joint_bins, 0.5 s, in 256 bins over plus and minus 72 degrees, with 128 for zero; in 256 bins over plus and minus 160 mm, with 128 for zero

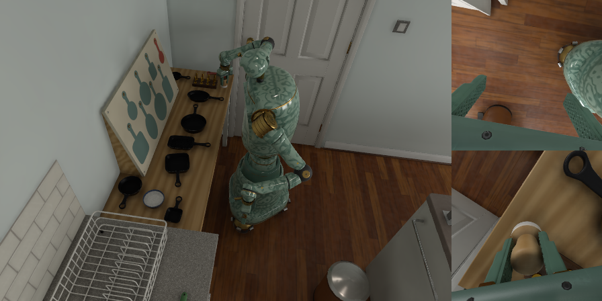R joints 93 116 -103 123 106 -85 84, 246 -528 857, 0 -1 -100, 78 62 0, 34. L joints -42 24 34 124 72 -99 5, 159 457 696, 2 -1 -100, -24 -97 0, 110. Torso joints 271. Base. Camera 364 1389 2218, -6 -68 -73, -100 4 4

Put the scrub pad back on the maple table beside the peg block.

129 123 114 123 116 142 125 57 128 128 128 129 128 128 128 255 127 128 128 128
